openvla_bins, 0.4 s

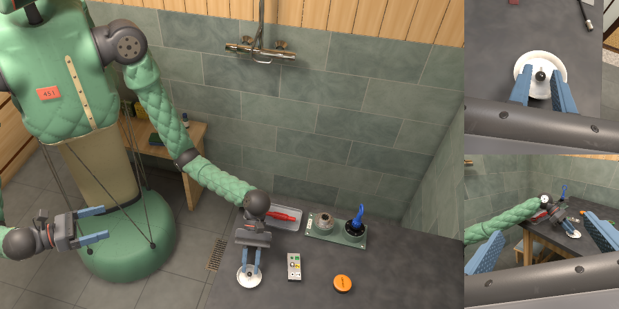R -358 185 1102, 93 -23 27, 35 44 -83, 110. L 56 360 1247, -11 98 -15, -99 -9 12, 26. Camera 1192, -3 -67 -74

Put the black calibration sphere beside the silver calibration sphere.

128 128 128 128 128 128 255 128 134 130 128 128 128 54
